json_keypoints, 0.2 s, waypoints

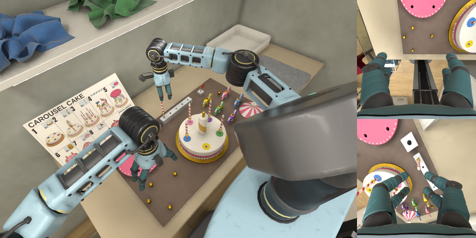R 609 -189 1061, -1 1 -100, 87 -50 -2, 30, tips 18 -23 131, 19 23 131, -19 23 131, -19 -23 131. L 340 77 1118, 0 0 -100, 0 -100 0, 112, tips 19 66 131, 19 -66 131, -19 -66 131, -19 66 131. Base. Camera 97 168 1664, 47 -39 -79, -69 -72 -6
{"right": {"points": [610.5, -189.4, 1181.0, 587.0, -176.2, 1061.4, 630.5, -201.0, 1060.7], "thumb": [18.4, -23.0, 131.2], "index": [18.6, 23.3, 131.1], "middle": [-18.6, 22.8, 131.1], "ring": [-18.6, -22.9, 131.4]}, "left": {"points": [340.4, 76.8, 1238.3, 340.2, 11.1, 1118.2, 340.2, 142.8, 1118.4], "thumb": [18.6, 66.1, 131.0], "index": [18.6, -66.1, 131.0], "middle": [-18.6, -66.1, 131.0], "ring": [-18.6, 66.1, 131.0]}, "base": [0.0, 0.0, 0.000]}

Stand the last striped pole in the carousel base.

{"right": {"points": [612.3, -190.8, 1171.7, 590.1, -178.0, 1051.7, 634.1, -203.2, 1051.7], "thumb": [18.4, -23.4, 131.2], "index": [18.6, 24.5, 131.1], "middle": [-18.6, 22.7, 131.0], "ring": [-18.6, -22.6, 131.2]}, "left": {"points": [339.8, 76.3, 1238.2, 339.7, 10.5, 1118.1, 339.7, 142.2, 1118.2]}, "base": [-0.5, 0.2, 0.000]}
